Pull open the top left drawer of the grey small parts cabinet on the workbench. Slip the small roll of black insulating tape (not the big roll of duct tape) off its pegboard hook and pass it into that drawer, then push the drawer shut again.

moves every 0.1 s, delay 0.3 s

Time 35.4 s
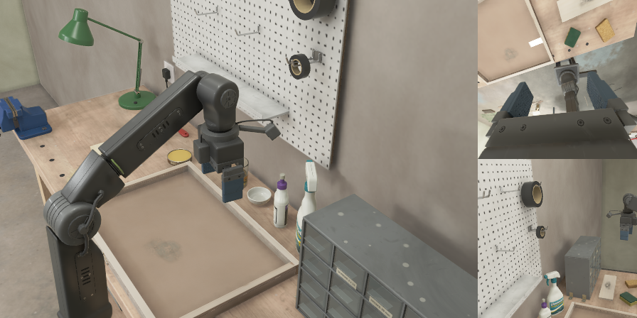C533 R491651458500600500540500408094

hold
R503503500
R508509501501499499496
R517519503502498497500
R526529505503497495495
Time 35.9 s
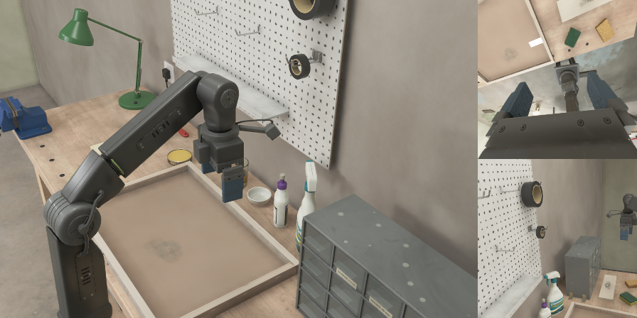C533 R491651458500600500540500408094

R533536505503497494500
R536539506503497493497
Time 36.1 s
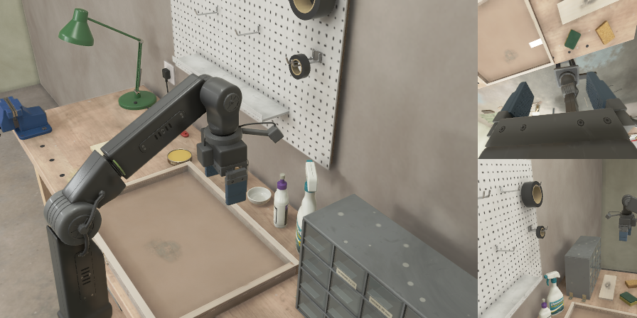C533 R494654458501600501541500409090

R538541506504496493500
R538541506504496492496
